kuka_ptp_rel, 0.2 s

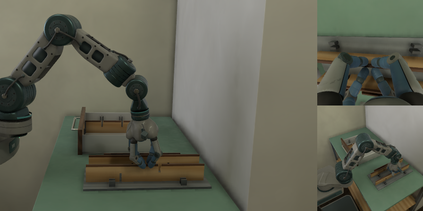R joints 34 -20 31 102 -9 39 -142, 626 -158 74, 15 9 -98, -70 72 -5, 16, tips 0 -19 155, 17 0 155, 0 16 155, -17 0 154. Torso joints 582. Base. Camera 458 -1454 534, 15 97 -20, 99 -15 4

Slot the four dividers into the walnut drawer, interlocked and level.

PTP_REL {A1 -0.01, A2 0.00, A3 1.14, A4 0.09, A5 0.14, A6 -1.18, A7 -0.21}
GRIP(17.3)
SET_thumb({thumb_x 0.0, thumb_y -4.3, thumb_z 3.0})
SET_index({index_x 6.3, index_y 0.0, index_z 4.1})
SET_middle({middle_x 0.0, middle_y 6.4, middle_z 4.1})
SET_ring({ring_x -6.3, ring_y 0.0, ring_z 3.5})
